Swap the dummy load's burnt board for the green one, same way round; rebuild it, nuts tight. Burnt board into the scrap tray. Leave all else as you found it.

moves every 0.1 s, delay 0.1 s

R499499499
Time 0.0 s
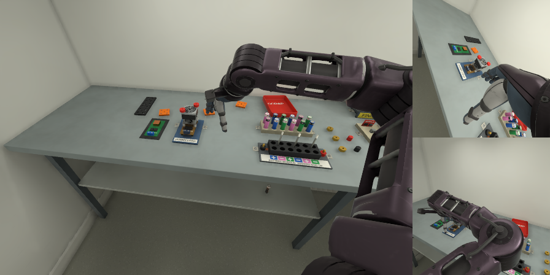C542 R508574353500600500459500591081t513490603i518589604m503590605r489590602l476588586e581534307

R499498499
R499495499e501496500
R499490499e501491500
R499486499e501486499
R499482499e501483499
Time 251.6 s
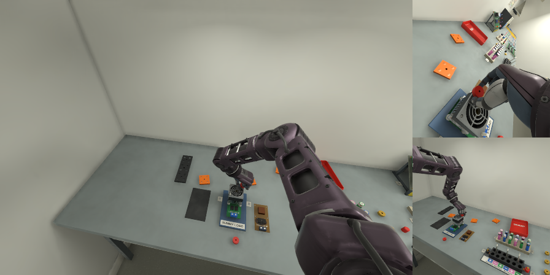C542 R540663356500600500600500501014t513521605i513559605m506537555r492535549l482535544e549572322

R500500497500440500500t500497500i500501500m500500502r500500502l500500501e542498488
R498500498500440501500m500499504r500500503l500499503e552507479
R498499499500441501500m500500505e553508474
R500498500501441500500m500500505r500500503l500500502
R500498500501440500500i500501500l500500501e539498476
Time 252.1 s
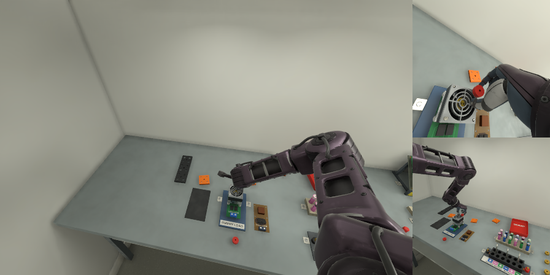C542 R540663356500600499545501589018t513518605i513560605m506537559r492535552l482534547e570572315

R499498500501439501500l500500501
R500499500501440501500m499499501r500500502l500500501e519490488
R500499500501441501500l500500501
R499499500500441500500
R499499501500441500500r500499501l501499502e489500508
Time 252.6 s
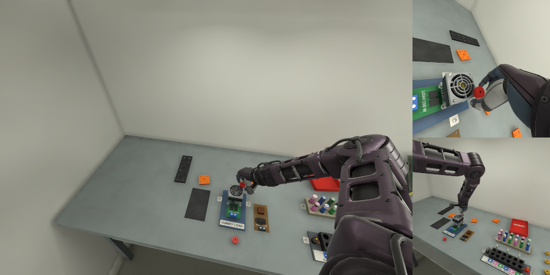C542 R539663356500600500440500580018t513518605i513561605m505536562r492535554l481534548e583568308

R499498501500441501500
R501500499500441500500e478523511
R500500498500441500500t500505500i500497500
R500500497499440499500
R498498498499448500500t500505500i500497500
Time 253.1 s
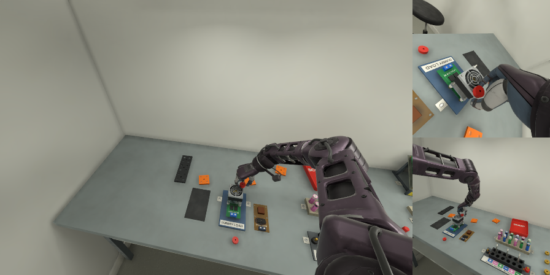C542 R540663357500600501401500483016t513520605i513560605m505536562r492534555l482533550e572574313

R496498498499470500500t500505500i499497500
Rt500504500i500497500
R499499498500499500500t500499500i500496500
Ri500496500
Rt500503499i500499500
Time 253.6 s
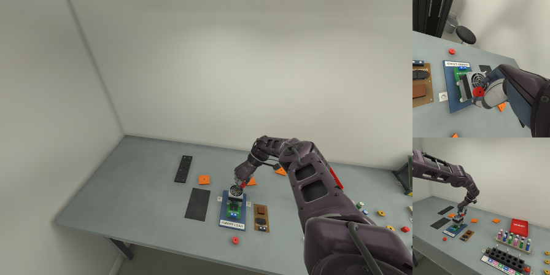C542 R540663356500600500415500448012t513522605i513557605m505536562r492534555l482533550e558582317

R499499499500507500500t500509498i500496499m500501499r500500499l500500499
R500499499500529500500t500510498i500495499m501500497r500500497l500500498
R500499498500549500500
R500498497500558500500i501495499m500500497l501500498
R499498498501560500500t503507499m500500497r500500498l501500498
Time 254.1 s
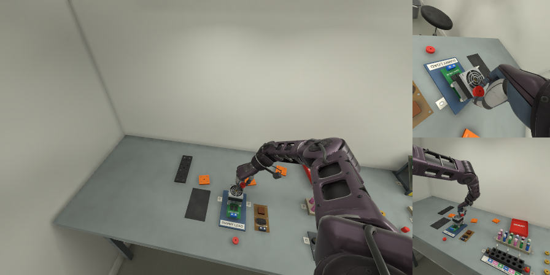C542 R540663356500600500400500495009t511524604i513556605m506536559r492534553l482533548e570576314

R498499499501560500500i501494498r500500498
R498498499500560501500m500500498r500500498l500500498
R498498499500560501500e505489498
R498499499501561501500e505505495
R500500498499561499500t504509498i500497500m500501499r499501499l500501499
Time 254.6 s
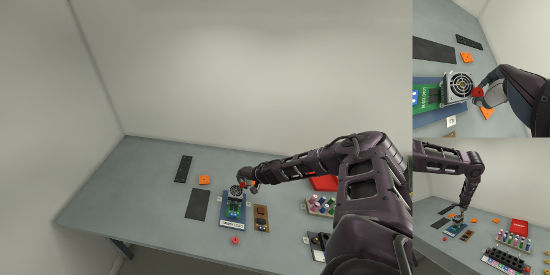C542 R539663357499600500450499587010t511523605i513555605m505536556r492534550l482533546e582567309

R500499498499559499500
R499500498499559499500l500501499
R499500499500560500500t502507498i500495498r500501499
R499500499500560500500e466512517
R499501498499559499500e459506520
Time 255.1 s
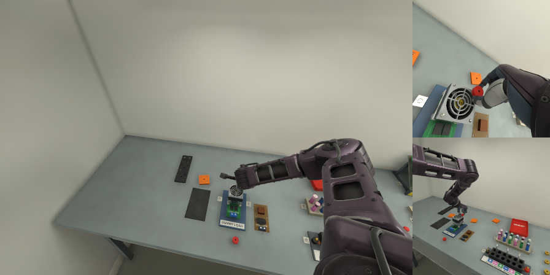C542 R540663356499600500555501584010t513524605i513556605m505537555r491535549l482534545e575574312

R498501498499560499500e452497522
R499500498499560499500t501505499i501497500e452494519
R499499499499559499500t500501500i500499500e454496514
R499499499500545499500t500498500i500502500e464497509
R499499499500501500500t500497500i499504500
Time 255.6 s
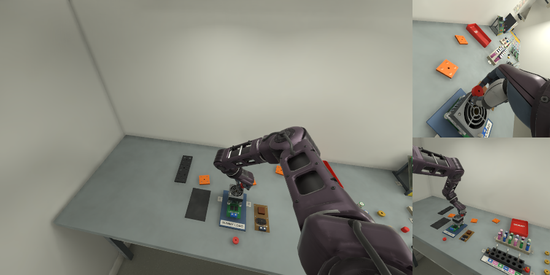C542 R540663356500600500600500491011t513523605i513556605m505537555r492535549l482534545e552574321

R500499499500461500500t501496500i500504500
R501499498500443500500t500496500e530489495
R500499497500440500500t500496500i501500500m500500502r500500501l500500501e542500488
R498500498500439501500i500499500e550506481
R498499499501440501500i500499500m500499504r500498503e552508475
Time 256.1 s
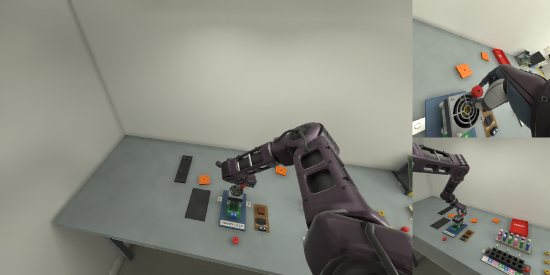C542 R540663356500600499578500562018t513518605i513560605m505537556r492535549l482534545e560570320

R499499500501441501500i500501501m500499504r500498503l500500501e548504473
R500498500501440500500m500500504l500500501
R500498500501439500500i500501500r500500502l500500501
R499499500501440500500m500500502r500500502l500500501
R499499500501440501500l500500501
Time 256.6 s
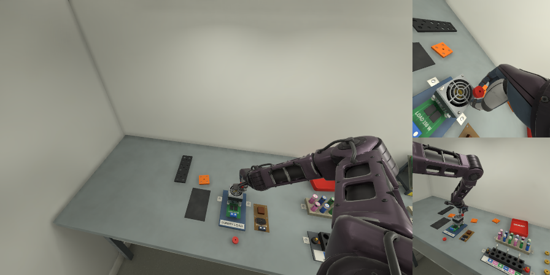C542 R540663356500600500480501598019t513517605i513561605m505537561r492533553l482534547e581570309

R500499500500440501500r500500502l500500501
R500499500500441501500l501499503e489499508
R499498501501441500500e486513508
R500500499500441499500
R501500498499440499500t500506500i500496501
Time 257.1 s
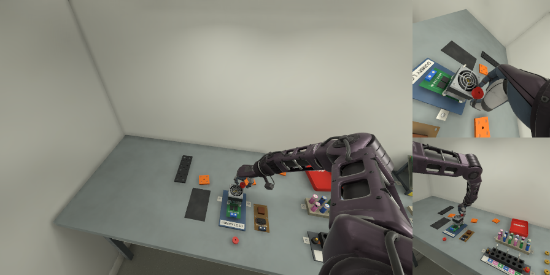C542 R540663357500600501404500527019t513517605i513561605m505536562r492533555l482533550e579569310

R499499498499441500500
R497499498500449500500i500496500
R497499498500469500500t500505500i500499500
Rt500500499i500497499
Rt500505499i500493499
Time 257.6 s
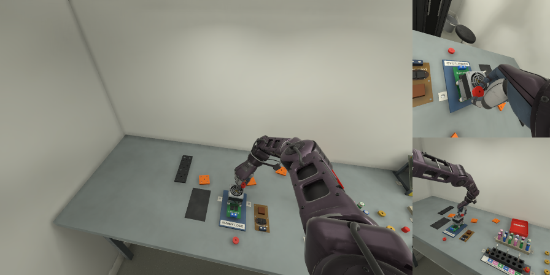C542 R540663356500600500415500448012t513522605i513558606m505536562r492533555l482533550e560581317

Rm500500498r500500498l500500498
Rm500500497
R499499498500501500500r500500497
R499499499500517500500m500500498l500500498
R500499499500541500500i501496499m500500498
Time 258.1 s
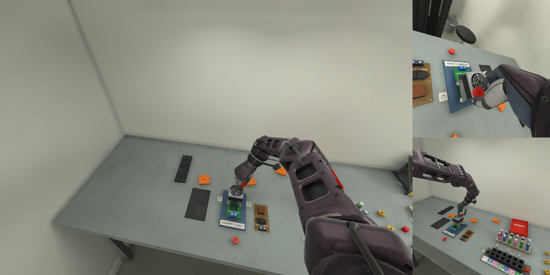C542 R540663356500600500413500451011t512522605i513555606m506536559r492533553l482533548e559581317

R500499499500555500500r500501499
R500499498500559501500
R500499499500561501500
R499499499500561500500t502506498i501494498r500501499
R499499499500560500500i500493498m500501499r500501498l500501499
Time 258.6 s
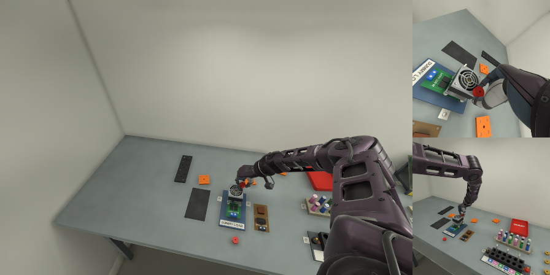C542 R539663357500600499412500548011t512523605i513556606m506536558r492534552l482533547e580570309

R499498500501559501500t502508498i500492498m500501498e505496497
R499499499501560500500l500501498e504513494
R501499497499559499500i501494499r500500499
R501499498499559499500t502509498m500500499
R499500499499560499500t501507499i501491498
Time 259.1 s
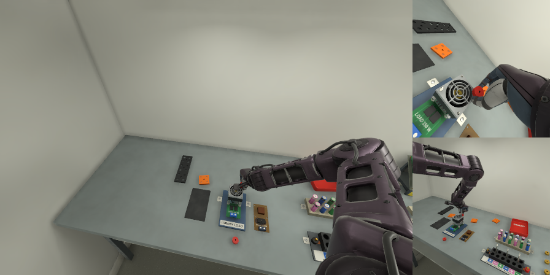C542 R540663356499600500503500600010t513524604i513556606m506537556r492535550l482534545e582570308

R499500498500560499500e465513519
R500500498500560499500
R499500498499560499500e458504519
R499501497499559500500t500506498i501492498e451495522
R499500497499560499500t499503499i500497499e450491519
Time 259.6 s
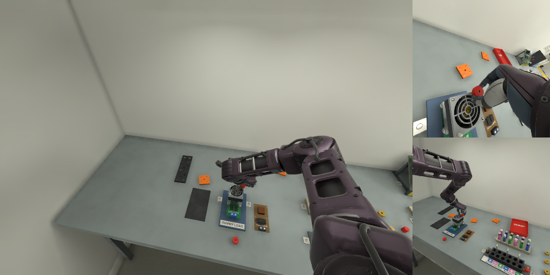C542 R540663356499600500591501542010t514524605i512556606m506537555r492535549l482534544e565576316

R499499498499558499500t499499500i500501500e455496513
R499499499500525499500t499498500i500503500e474493507
R499499500501478500500t499496500i500505500
R501499499501448500500t500494500i500505500m500500502r500500502l500500501e523487498
R501499498500440500500t499496500m500499505r500500503l500500502e539494491
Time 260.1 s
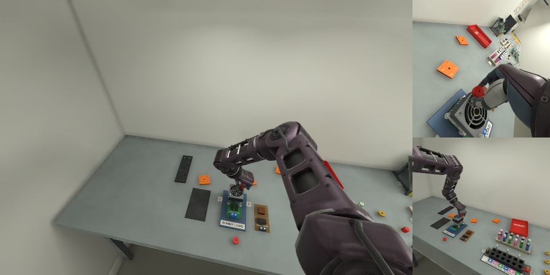C542 R540663356500600500599500511015t513520605i512559606m506537555r492535549l482534544e550571322

R499500498500439501500i500502500m500500505l500499504e549505483
R498500500500441501500m500500505r500500503e552508477
R499498501501441500500i500499500e550504474
R500498500501440500500l501499502e544500474
R500499500501441500500r500500501l500500501
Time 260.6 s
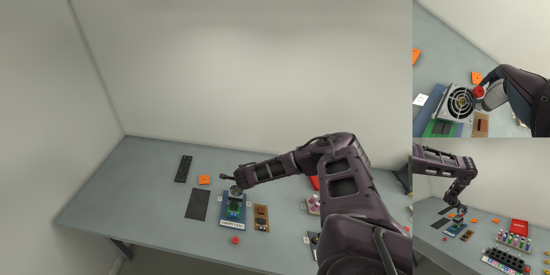C542 R540663356500600499534501594020t513517605i512562606m506537561r492535553l482533548e573572314

R500499500501441501500
R500499500501440501500r500499501l500500501
R500499500501439501500
R500499501501440500500r500499501
R499498502501441500500e483504513
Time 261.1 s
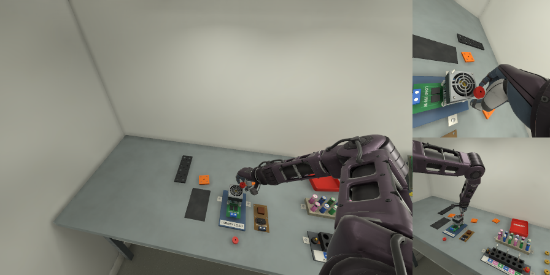C542 R539664356500600500432500573019t513517605i512561606m506537562r492534555l482533550e583568308

R499498501500440500500e481517510
R500500498499440499500t500503500i500496500
R501501497499441499500t500506500i500494500
R499500498499442500500i500493500
R498499498499458500500t500505500i500493500
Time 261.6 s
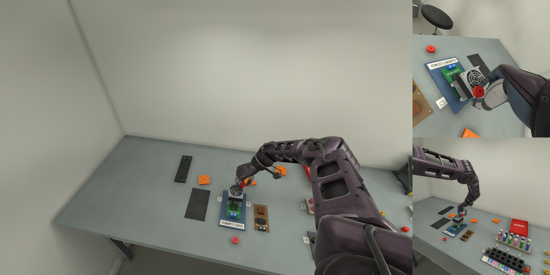C542 R540663357500600501404500473015t513521605i512558606m506537562r492534555l482533550e569575315

R497498497500482500500t500505500i501498499
R499498497500496500500t500503499i501495499
Rt500509498i501492498m500500499r500500498l500500498
Rt500507498i501492498m500500497l501500498
Rt501506499r500500497
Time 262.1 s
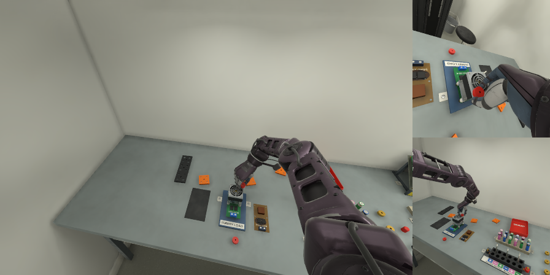C542 R539663356499600500415499448012t512522605i512556606m506537561r492534554l482533549e558582317

R499499499500517500500m500500497l501500498
R500499499500541500500i501494499
R501499498500555500500t501507498r500501498
R501498498500560500500
R500498499500561500500
